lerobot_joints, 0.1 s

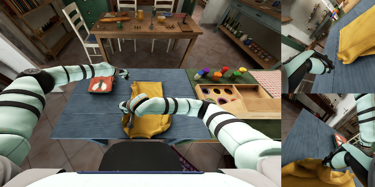R joints 54 21 -66 120 59 -94 70, 333 89 902, 0 0 -100, 58 81 0, 0, tips 11 38 104, 18 36 103, 2 42 106. L joints 76 44 -90 70 107 -23 -15, 622 117 862, 14 -7 -99, -60 79 -14, 0, tips 12 -45 102, 21 -39 101, 3 -42 106. Torso joints 277. Base. Head 0 50. Camera 126 10 1393, 56 -1 -83, 0 -100 1
{"right_j1.pos": 54.0, "right_j2.pos": 21.5, "right_j3.pos": -66.3, "right_j4.pos": 119.9, "right_j5.pos": 58.6, "right_j6.pos": -93.6, "right_j7.pos": 69.9, "right_grip.pos": 0, "right_thumb_x.pos": 11.2, "right_thumb_y.pos": 37.7, "right_thumb_z.pos": 104.3, "right_index_x.pos": 17.7, "right_index_y.pos": 36.3, "right_index_z.pos": 103.4, "right_middle_x.pos": 2.2, "right_middle_y.pos": 42.4, "right_middle_z.pos": 106.4, "left_j1.pos": 76.3, "left_j2.pos": 43.6, "left_j3.pos": -89.6, "left_j4.pos": 69.8, "left_j5.pos": 107.3, "left_j6.pos": -23.2, "left_j7.pos": -15.1, "left_grip.pos": 0, "left_thumb_x.pos": 12.2, "left_thumb_y.pos": -44.9, "left_thumb_z.pos": 102.0, "left_index_x.pos": 21.4, "left_index_y.pos": -39.4, "left_index_z.pos": 101.2, "left_middle_x.pos": 2.8, "left_middle_y.pos": -41.7, "left_middle_z.pos": 105.6, "t1.pos": 276.6, "forward.pos": 0.0, "left.pos": 0.0, "turn_left.pos": 0.0, "pan.pos": 0.0, "tilt.pos": 50.0}

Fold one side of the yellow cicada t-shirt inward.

{"right_j1.pos": 54.0, "right_j2.pos": 21.5, "right_j3.pos": -66.3, "right_j4.pos": 119.9, "right_j5.pos": 58.6, "right_j6.pos": -93.5, "right_j7.pos": 69.8, "right_grip.pos": 0, "right_thumb_x.pos": 18.7, "right_thumb_y.pos": 73.3, "right_thumb_z.pos": 80.4, "right_index_x.pos": 13.8, "right_index_y.pos": 15.5, "right_index_z.pos": 89.9, "right_middle_x.pos": 5.2, "right_middle_y.pos": 26.1, "right_middle_z.pos": 97.1, "left_j1.pos": 76.1, "left_j2.pos": 42.1, "left_j3.pos": -88.1, "left_j4.pos": 68.0, "left_j5.pos": 110.3, "left_j6.pos": -27.8, "left_j7.pos": -17.7, "left_grip.pos": 7, "left_thumb_x.pos": 8.2, "left_thumb_y.pos": -26.9, "left_thumb_z.pos": 106.5, "left_index_x.pos": 22.4, "left_index_y.pos": -49.9, "left_index_z.pos": 102.7, "left_middle_x.pos": 1.8, "left_middle_y.pos": -51.7, "left_middle_z.pos": 106.1, "t1.pos": 276.6, "forward.pos": 0.1, "left.pos": 0.0, "turn_left.pos": 0.0, "pan.pos": -0.1, "tilt.pos": 50.0}
